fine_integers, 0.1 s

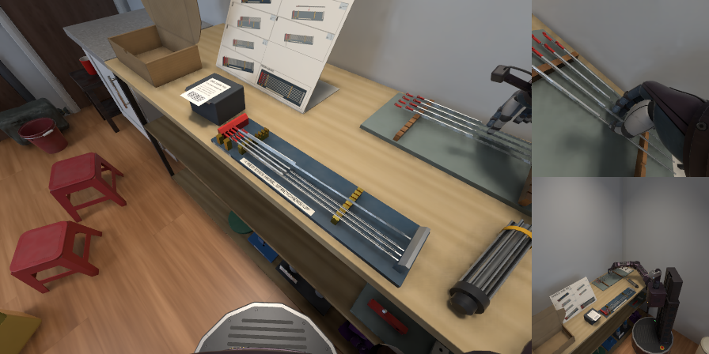R 540 -502 823, 1 1 -100, 72 -69 0, 14, tips 12 26 104, 20 52 106, 5 52 105, -9 34 55, -18 33 50. Base. Head 2 52. Camera 126 0 1145, 62 2 -79, 4 -100 0
53953,-50241,82318,-28886,-12282,-141,1393,1229,2579,10418,2018,5217,10561,547,5246,10528,-861,3392,5516,-1761,3296,4994,0,0,0,354,9068

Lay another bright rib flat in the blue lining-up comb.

54006,-50543,81135,-28921,-12297,39,1433,1255,2512,10414,2020,5213,10562,546,5251,10526,-870,3398,5426,-1725,3300,5012,11,16,-3,354,9068
